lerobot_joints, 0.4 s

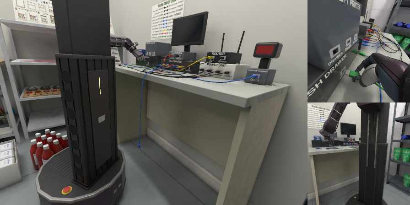R joints 19 20 119 83 -67 -65 108, -113 -569 892, -26 -46 -85, -87 49 1, 4, tips 13 28 105, 15 50 105, 6 38 53, -9 36 47, -18 35 42. Torso joints 814. Base. Camera -684 530 939, 36 -88 -31, -92 -40 6
{"j1.pos": 18.5, "j2.pos": 20.2, "j3.pos": 118.5, "j4.pos": 83.2, "j5.pos": -66.9, "j6.pos": -65.1, "j7.pos": 108.4, "grip.pos": 4, "thumb_x.pos": 12.7, "thumb_y.pos": 27.6, "thumb_z.pos": 104.6, "index_x.pos": 15.4, "index_y.pos": 49.5, "index_z.pos": 105.4, "middle_x.pos": 5.6, "middle_y.pos": 38.0, "middle_z.pos": 52.5, "ring_x.pos": -8.7, "ring_y.pos": 36.1, "ring_z.pos": 46.8, "little_x.pos": -18.2, "little_y.pos": 34.8, "little_z.pos": 42.5, "t1.pos": 814.3, "forward.pos": 0.0, "left.pos": 0.0, "turn_left.pos": 0.0}

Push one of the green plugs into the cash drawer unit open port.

{"j1.pos": 18.4, "j2.pos": 21.3, "j3.pos": 118.8, "j4.pos": 81.5, "j5.pos": -68.0, "j6.pos": -65.7, "j7.pos": 110.1, "grip.pos": 0, "thumb_x.pos": 13.9, "thumb_y.pos": 42.9, "thumb_z.pos": 99.6, "index_x.pos": 16.4, "index_y.pos": 34.0, "index_z.pos": 98.8, "middle_x.pos": 5.6, "middle_y.pos": 38.0, "middle_z.pos": 52.5, "ring_x.pos": -8.8, "ring_y.pos": 36.3, "ring_z.pos": 46.5, "little_x.pos": -17.8, "little_y.pos": 34.8, "little_z.pos": 42.5, "t1.pos": 814.3, "forward.pos": -0.1, "left.pos": 0.1, "turn_left.pos": 0.0}
